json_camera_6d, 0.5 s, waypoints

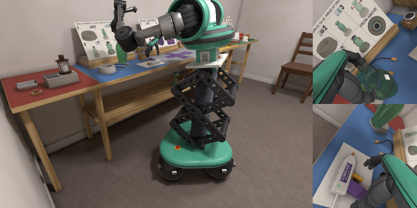R -28 -418 1427, 2 87 49, -82 29 -49, 92, tips 15 -6 124, 24 101 125, 6 101 125, -10 40 66, -21 39 60. L -252 -467 1176, 0 88 48, 48 42 -77, 57, tips 15 -9 124, 24 -82 125, 7 -81 125, -10 -41 57, -21 -40 52. Base. Camera 1151, 0 -87 -49
{"right": {"position": [-0.028, -0.418, 1.427], "rotation": [0.568, 0.398, -0.720, -0.823, 0.292, -0.488], "gripper": 0.092, "thumb": [0.015, -0.006, 0.124], "index": [0.024, 0.101, 0.125], "middle": [0.006, 0.101, 0.125], "ring": [-0.010, 0.040, 0.066], "little": [-0.021, 0.039, 0.060]}, "left": {"position": [-0.252, -0.467, 1.176], "rotation": [0.879, -0.229, 0.418, 0.476, 0.422, -0.772], "gripper": 0.057, "thumb": [0.015, -0.009, 0.124], "index": [0.024, -0.082, 0.125], "middle": [0.007, -0.081, 0.125], "ring": [-0.010, -0.041, 0.057], "little": [-0.021, -0.040, 0.052]}, "base": [0.000, 0.000, 0.000]}

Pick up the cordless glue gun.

{"right": {"position": [-0.028, -0.418, 1.427], "rotation": [0.568, 0.398, -0.720, -0.823, 0.292, -0.488], "gripper": 0.092, "thumb": [0.015, -0.007, 0.124], "index": [0.024, 0.101, 0.125], "middle": [0.006, 0.101, 0.125], "ring": [-0.010, 0.040, 0.066], "little": [-0.021, 0.039, 0.060]}, "left": {"position": [-0.307, -0.455, 1.158], "rotation": [0.992, -0.060, 0.114, 0.129, 0.479, -0.868], "gripper": 0.043, "thumb": [0.016, -0.031, 0.122], "index": [0.023, -0.071, 0.124], "middle": [0.006, -0.070, 0.122], "ring": [-0.011, -0.042, 0.056], "little": [-0.022, -0.042, 0.051]}, "base": [0.000, 0.000, 0.000]}
